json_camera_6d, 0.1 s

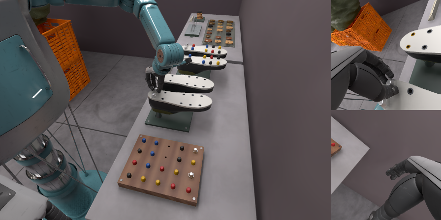R -194 190 308, 1 73 68, 94 22 -26, 96, tips 15 -12 123, 21 106 124, 4 106 125. L -39 -90 780, 1 73 68, 65 51 -56, 15, tips 18 -31 125, 24 -63 126, 6 -60 125. Base. Camera 586, -1 -73 -68
{"right": {"position": [-0.194, 0.190, 0.308], "rotation": [0.342, -0.644, 0.684, 0.939, 0.223, -0.260], "gripper": 0.096, "thumb": [0.015, -0.012, 0.123], "index": [0.021, 0.106, 0.124], "middle": [0.004, 0.106, 0.125]}, "left": {"position": [-0.039, -0.090, 0.780], "rotation": [0.762, -0.450, 0.466, 0.647, 0.513, -0.564], "gripper": 0.015, "thumb": [0.018, -0.031, 0.125], "index": [0.024, -0.063, 0.126], "middle": [0.006, -0.060, 0.125]}, "base": [0.000, 0.000, 0.000]}

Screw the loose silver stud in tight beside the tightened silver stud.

{"right": {"position": [-0.194, 0.190, 0.308], "rotation": [0.342, -0.644, 0.684, 0.939, 0.223, -0.260], "gripper": 0.096, "thumb": [0.015, -0.012, 0.123], "index": [0.021, 0.106, 0.124], "middle": [0.004, 0.106, 0.125]}, "left": {"position": [-0.039, -0.090, 0.780], "rotation": [0.762, -0.450, 0.466, 0.647, 0.513, -0.564], "gripper": 0.020, "thumb": [0.018, -0.029, 0.124], "index": [0.024, -0.065, 0.126], "middle": [0.006, -0.063, 0.125]}, "base": [0.000, 0.000, 0.000]}
